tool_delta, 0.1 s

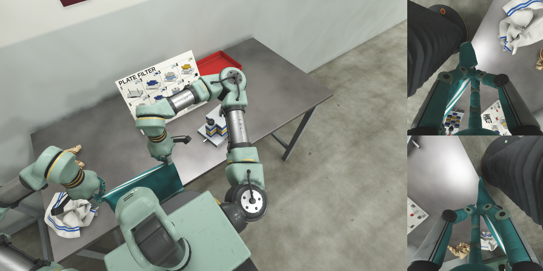R -171 689 377, 0 100 0, -46 0 -89, 1, tips 0 -6 147, 7 6 146, -8 6 146. L -390 689 236, 0 100 -1, -100 0 -5, 0, tips 0 5 146, 9 -2 143, -6 -3 145. Base. Camera 913, -4 82 57, 100 5 0

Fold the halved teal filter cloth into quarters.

R466480506500500500543t500533475i464477464m536478464 L467520506500499500539t500472478i468515472m534519466 B500500500
